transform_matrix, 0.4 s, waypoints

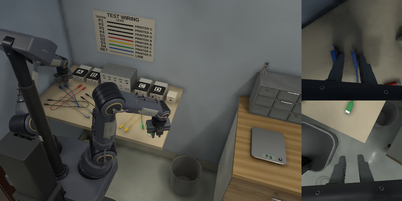R 275 -386 135, 18 11 -98, 50 -87 0, 22. L 593 368 17, 13 18 -98, 81 -59 0, 27. Base. Camera -548 -595 1116, 72 21 -66, 31 -95 3
right matrix: 0.850 0.496 0.179 0.275 0.485 -0.868 0.106 -0.386 0.208 -0.004 -0.978 0.135; gripper: 0.022
left matrix: 0.572 0.810 0.129 0.593 0.791 -0.586 0.176 0.368 0.218 0.001 -0.976 0.017; gripper: 0.027
base: 0.000 0.000 0.000

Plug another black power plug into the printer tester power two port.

right matrix: 0.850 0.496 0.179 0.275 0.484 -0.868 0.107 -0.386 0.208 -0.004 -0.978 0.135
left matrix: 0.394 0.916 0.073 0.555 0.901 -0.401 0.164 0.390 0.180 0.001 -0.984 0.016
